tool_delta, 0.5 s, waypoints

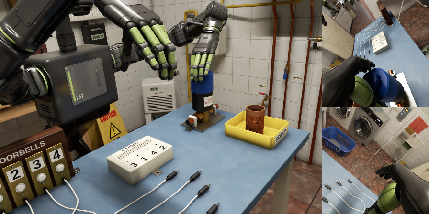R -37 108 466, 0 100 0, 80 0 -60, 96, tips 15 -12 123, 21 106 124, 4 106 125, -13 107 122, -28 104 102. L 120 242 876, -1 100 0, 54 0 84, 96, tips 15 11 123, 21 -104 125, 3 -105 125, -12 -105 122, -28 -103 103. Base. Camera 430, -3 38 93, 100 9 0

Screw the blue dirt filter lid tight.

R500499500 L501500500500499400500t500500500i500500500m500499500r500500500l500500500 B500500500
